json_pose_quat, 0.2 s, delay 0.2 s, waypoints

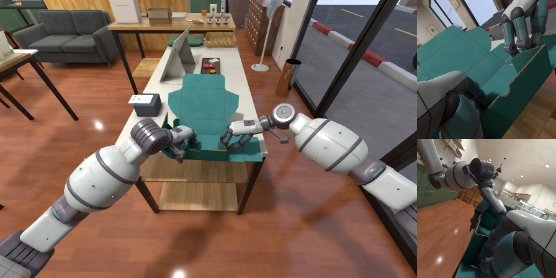R 668 -81 836, -8 43 -90, 11 90 42, 0, tips 21 50 152, 30 65 154, 6 63 154. L 673 95 816, 11 -4 -99, -90 41 -11, 83, tips 22 -5 153, 30 -108 154, 6 -108 154. Base. Head 0 47. Camera 219 0 1373, 68 0 -73, 0 -100 0
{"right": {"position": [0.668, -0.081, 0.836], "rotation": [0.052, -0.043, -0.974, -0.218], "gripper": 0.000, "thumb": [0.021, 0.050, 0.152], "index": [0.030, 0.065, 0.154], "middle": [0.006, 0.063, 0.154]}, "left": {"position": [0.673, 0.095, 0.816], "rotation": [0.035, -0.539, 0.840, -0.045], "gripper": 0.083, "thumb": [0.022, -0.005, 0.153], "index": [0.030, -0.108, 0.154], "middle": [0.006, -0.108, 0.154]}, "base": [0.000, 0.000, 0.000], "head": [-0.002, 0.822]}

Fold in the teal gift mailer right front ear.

{"right": {"position": [0.651, -0.042, 0.838], "rotation": [0.107, -0.048, -0.975, -0.189], "thumb": [0.022, 0.052, 0.152], "index": [0.030, 0.063, 0.154]}, "left": {"position": [0.674, 0.096, 0.806], "rotation": [0.022, -0.539, 0.841, -0.033], "gripper": 0.069, "thumb": [0.021, -0.007, 0.153], "index": [0.030, -0.106, 0.155], "middle": [0.006, -0.108, 0.155]}, "head": [-0.004, 0.821]}
